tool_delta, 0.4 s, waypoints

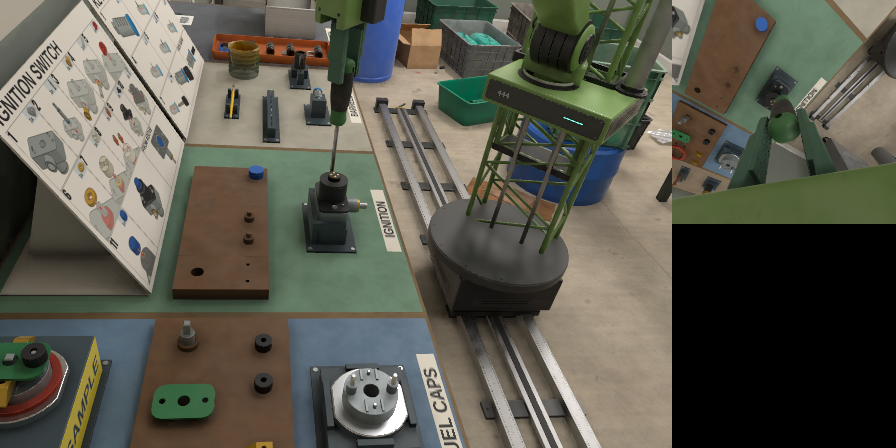R 44 314 786, 0 100 0, 55 0 84, 32. Base. Camera 559, 6 59 80, 99 -11 0

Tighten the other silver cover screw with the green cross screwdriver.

R502499506500500473468 B500500500
